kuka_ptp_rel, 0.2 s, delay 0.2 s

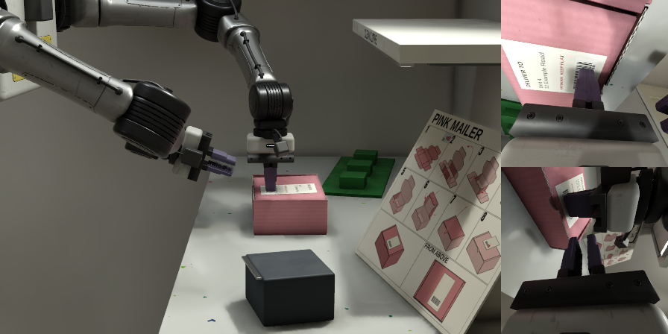R joints 65 6 -111 108 -9 -98 17, 454 82 130, 93 12 -34, 33 4 94, 12. L joints 89 25 -119 90 88 -60 -17, 536 123 83, 0 0 -100, -99 -13 0, 0. Torso joints 485. Base. Camera 691 -1551 502, -11 97 -22, 99 12 0

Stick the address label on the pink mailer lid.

R: PTP_REL {A1 1.66, A2 4.16, A3 0.56, A4 4.57, A5 0.16, A6 0.01, A7 -0.74}
R: GRIP(52.3)
L: PTP_REL {A1 2.68, A2 1.98, A3 1.08, A4 2.81, A5 1.11, A6 -2.21, A7 -0.02}
L: GRIP(40.0)
